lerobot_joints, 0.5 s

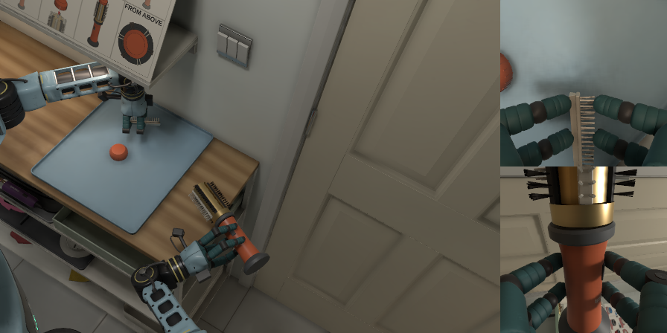R joints 78 18 -116 101 -28 -97 117, 579 -40 105, 98 -5 19, -19 -2 98, 34, tips 18 -25 130, 19 25 130, -19 24 130, -19 -24 130. L joints 70 59 -65 74 -105 91 70, 549 427 26, 6 3 -100, 53 84 6, 17, tips 19 15 108, 19 -18 108, -19 -17 108, -19 16 108. Torso joints 588. Base. Camera 178 -460 1213, 40 42 -81, 84 -53 13
{"right_j1.pos": 77.9, "right_j2.pos": 18.4, "right_j3.pos": -116.2, "right_j4.pos": 100.6, "right_j5.pos": -27.7, "right_j6.pos": -96.8, "right_j7.pos": 117.5, "right_grip.pos": 30, "right_thumb_x.pos": 17.8, "right_thumb_y.pos": -25.2, "right_thumb_z.pos": 129.8, "right_index_x.pos": 18.6, "right_index_y.pos": 24.9, "right_index_z.pos": 130.4, "right_middle_x.pos": -18.6, "right_middle_y.pos": 24.3, "right_middle_z.pos": 130.2, "right_ring_x.pos": -18.6, "right_ring_y.pos": -24.3, "right_ring_z.pos": 130.5, "left_j1.pos": 69.9, "left_j2.pos": 58.6, "left_j3.pos": -65.1, "left_j4.pos": 73.7, "left_j5.pos": -104.9, "left_j6.pos": 91.0, "left_j7.pos": 69.8, "left_grip.pos": 15, "left_thumb_x.pos": 18.5, "left_thumb_y.pos": 15.4, "left_thumb_z.pos": 108.2, "left_index_x.pos": 18.6, "left_index_y.pos": -17.9, "left_index_z.pos": 108.1, "left_middle_x.pos": -18.6, "left_middle_y.pos": -16.8, "left_middle_z.pos": 108.3, "left_ring_x.pos": -18.6, "left_ring_y.pos": 16.3, "left_ring_z.pos": 108.4, "t1.pos": 588.4, "forward.pos": 0.0, "left.pos": 0.0, "turn_left.pos": 0.0}

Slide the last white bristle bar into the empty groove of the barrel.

{"right_j1.pos": 81.8, "right_j2.pos": 16.8, "right_j3.pos": -99.3, "right_j4.pos": 105.5, "right_j5.pos": 7.8, "right_j6.pos": -83.1, "right_j7.pos": 101.1, "right_grip.pos": 17, "right_thumb_x.pos": 17.8, "right_thumb_y.pos": 5.0, "right_thumb_z.pos": 116.8, "right_index_x.pos": 19.6, "right_index_y.pos": -21.0, "right_index_z.pos": 101.4, "right_middle_x.pos": -17.6, "right_middle_y.pos": -20.7, "right_middle_z.pos": 101.2, "right_ring_x.pos": -17.6, "right_ring_y.pos": 20.6, "right_ring_z.pos": 101.5, "left_j1.pos": 71.4, "left_j2.pos": 64.2, "left_j3.pos": -67.6, "left_j4.pos": 109.3, "left_j5.pos": -118.8, "left_j6.pos": 88.2, "left_j7.pos": 60.2, "left_grip.pos": 2, "left_thumb_x.pos": 18.5, "left_thumb_y.pos": 13.6, "left_thumb_z.pos": 106.9, "left_index_x.pos": 18.6, "left_index_y.pos": -14.3, "left_index_z.pos": 106.0, "left_middle_x.pos": -18.6, "left_middle_y.pos": -12.8, "left_middle_z.pos": 106.2, "left_ring_x.pos": -18.6, "left_ring_y.pos": 12.6, "left_ring_z.pos": 106.0, "t1.pos": 589.0, "forward.pos": 0.0, "left.pos": -0.2, "turn_left.pos": 0.0}
